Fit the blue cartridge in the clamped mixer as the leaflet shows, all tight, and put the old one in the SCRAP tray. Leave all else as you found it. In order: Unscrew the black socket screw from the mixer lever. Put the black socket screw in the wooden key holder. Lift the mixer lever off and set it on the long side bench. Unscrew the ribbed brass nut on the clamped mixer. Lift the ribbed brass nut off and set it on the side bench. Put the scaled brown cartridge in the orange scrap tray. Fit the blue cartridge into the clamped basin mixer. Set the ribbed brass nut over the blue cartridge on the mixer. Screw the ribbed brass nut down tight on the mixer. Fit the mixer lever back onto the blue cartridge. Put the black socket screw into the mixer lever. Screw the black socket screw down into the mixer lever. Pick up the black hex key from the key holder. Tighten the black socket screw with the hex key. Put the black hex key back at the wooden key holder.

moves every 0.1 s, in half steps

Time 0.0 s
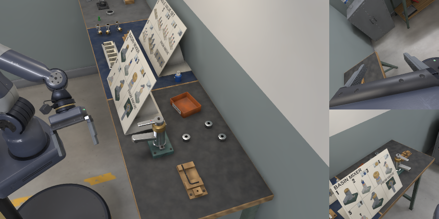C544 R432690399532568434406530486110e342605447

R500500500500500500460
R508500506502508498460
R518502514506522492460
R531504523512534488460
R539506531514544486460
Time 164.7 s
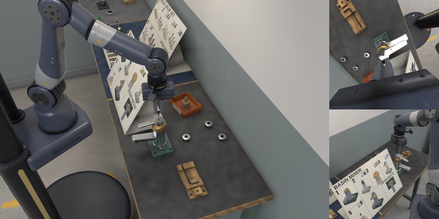C544 R494701452500600500400500491009e422599463

R500514486
R498508496
R498508500
R500508500
R500510500
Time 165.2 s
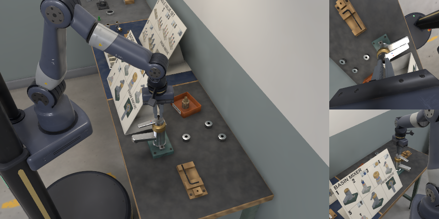C544 R494704451500600500400500491009e424600462

R500510500
R500510500
R500512500
hold
hold
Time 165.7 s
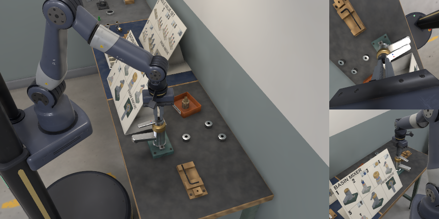C544 R494707451500600500400500491009e425600462

R500504500500544500500
R500504500500588500500
R500504500500604500500
R500504500500606500500
R500504500500608500500
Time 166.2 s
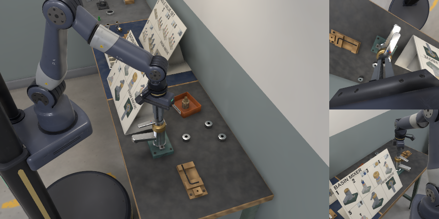C544 R494707451500600500413500549009e425600462

R500504500500608502500
R500504500500608500500
R500504500500606500500
R500504500500608500500
R500504500500608500500
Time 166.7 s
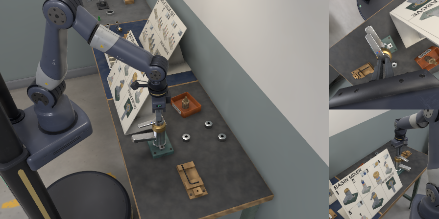C544 R494707451500600500504500600009e425600462

R500504498500606500500
R500504498502608500500
R500504498500606500500
R500502498500606500500
R500502498500606500500
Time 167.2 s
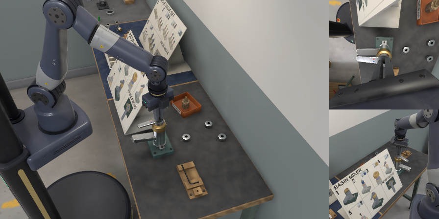C544 R494707451500600500585500552009e425600462

R500502498500608500500
R500502498500606500500
R500502498500606500500
R500502498500606500500
R500502498498608502500
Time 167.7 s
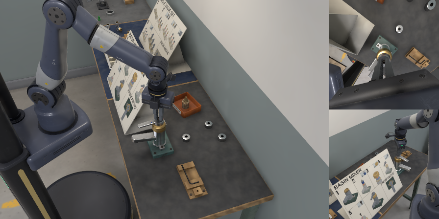C544 R494707451500600500594500467009e425600462

R500502498498608502500
R500502498500606500500
R500502498500608498500
R500502498500600500510
R500502498500562500500
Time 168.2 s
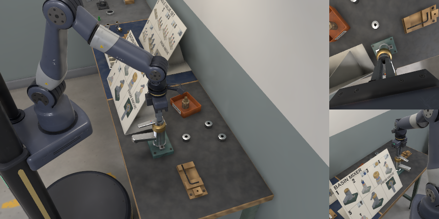C544 R494707451500600500524500403010e425600462

R500502500500522500500
hold
hold
hold
R498498500498454500500
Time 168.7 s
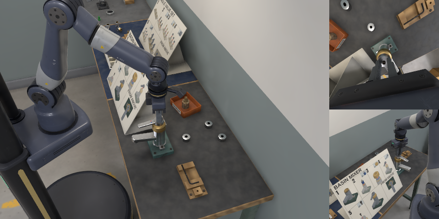C544 R494707451500600500506500400019e425600462

R498498500498408500500
R500498500500388500500
R500500500502388500500
R500500500500388500500
R498498500500388500500
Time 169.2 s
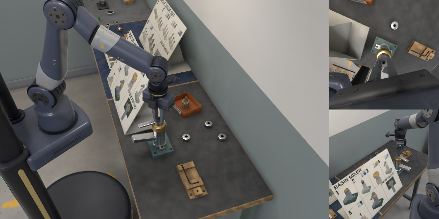C544 R494707450500600500585500447019e425600462

R498498500500390500500
R500500500500390500500
R500500500500386500500
R500498500500388500500
R498498500502390500500
